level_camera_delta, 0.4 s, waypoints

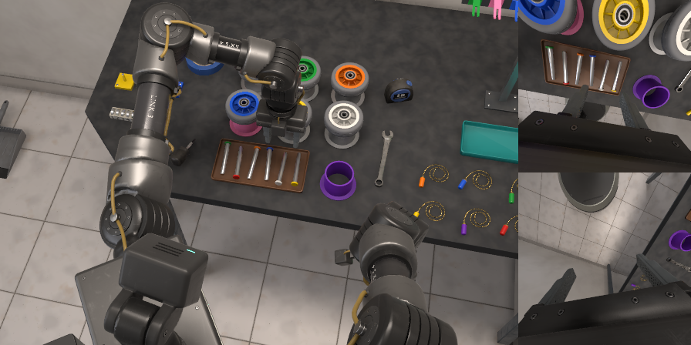R 176 1142 407, 0 100 0, -38 0 92, 110. L -7 1296 810, -1 100 -4, 97 0 -22, 57. Camera 2235, -4 87 49, 100 5 0

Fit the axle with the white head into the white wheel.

R500500500 L498622498501500500468
